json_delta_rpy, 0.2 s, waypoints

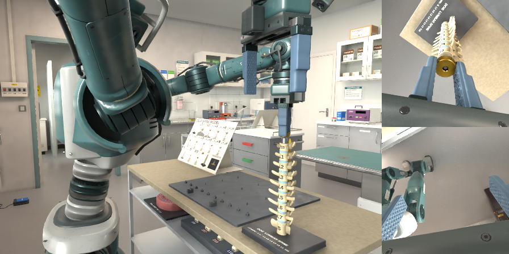R 257 -384 1255, 0 0 -100, 0 -100 0, 110. L 461 -163 1151, 0 0 -100, 79 61 0, 23. Base. Camera 3 -739 1233, 32 94 -10, 95 -32 -1

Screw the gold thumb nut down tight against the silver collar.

{"right": {"position": {"x": 0.6, "y": 0.2, "z": 0.2}}, "left": {"position": {"x": 0.8, "y": 0.9, "z": -0.6}, "rotation": {"roll": 0.0, "pitch": 0.0, "yaw": 10.9}, "grip": 0.29}, "base": {"forward": 0.3, "left": -0.2, "turn_left": 0.0}}
